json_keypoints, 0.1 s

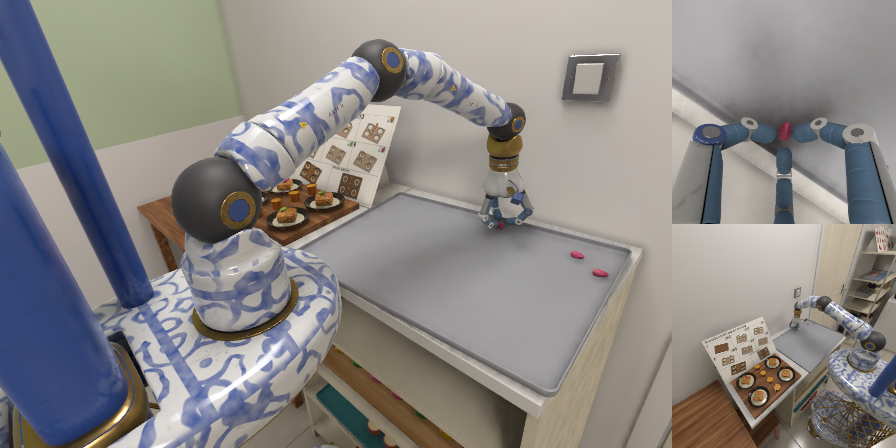R 686 -88 16, 10 -1 -99, -26 97 -3, 22, tips 0 -19 133, 17 10 133, -16 10 133. Base. Camera -94 -442 460, 55 70 -46, 75 -65 -11
{"arm": {"points": [673.9, -86.8, 135.6, 691.8, -108.1, 16.9, 680.9, -67.2, 15.5], "thumb": [0.0, -19.0, 132.7], "index": [16.8, 9.8, 133.1], "middle": [-16.4, 9.9, 132.6]}, "base": [0.0, 0.0, 0.000]}

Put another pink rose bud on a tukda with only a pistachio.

{"arm": {"points": [673.6, -86.5, 129.2, 692.0, -108.3, 10.7, 681.1, -66.9, 9.2], "thumb": [0.0, -18.9, 132.7], "index": [16.9, 9.9, 133.0], "middle": [-16.3, 9.9, 132.6]}, "base": [0.0, -0.1, 0.000]}
